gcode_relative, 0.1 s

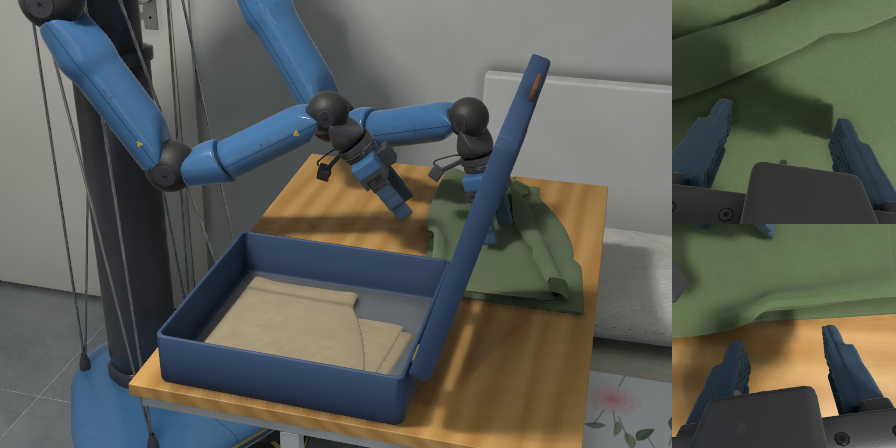R 558 181 99, 47 41 -79, 66 -75 0, 60. L 664 331 32, 30 10 -95, 34 -94 0, 80. Base. Camera 1639 -1017 886, -64 61 -46, 69 72 -1

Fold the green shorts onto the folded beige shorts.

T1 G91 G1 X-0.5 Y0.0 Z-1.0
T2 G91 G1 X1.1 Y0.5 Z-0.1
